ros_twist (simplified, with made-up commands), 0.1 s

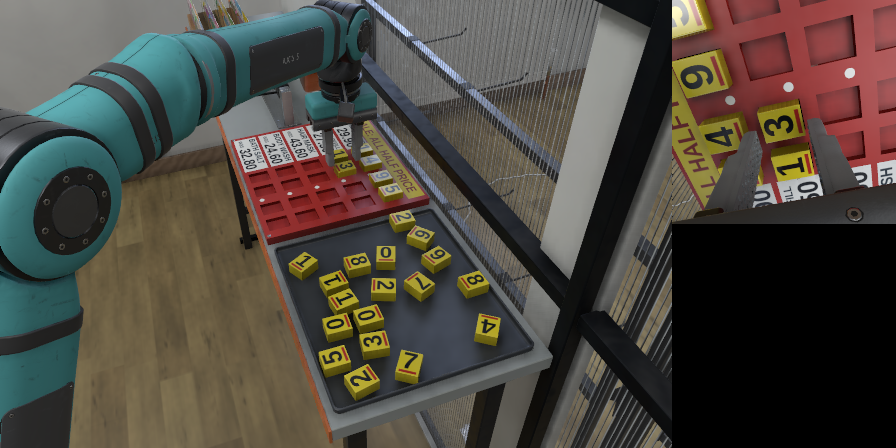R 432 736 45, 0 0 -100, -95 -32 0, 38. Camera 449 -105 606, -3 76 -65, 100 1 -4

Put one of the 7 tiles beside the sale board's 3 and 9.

twist: {linear: {x: 0.060, y: -0.173, z: 0.034}, angular: {x: 0.00, y: 0.00, z: 0.23}}
gripper: {position: 0.038}
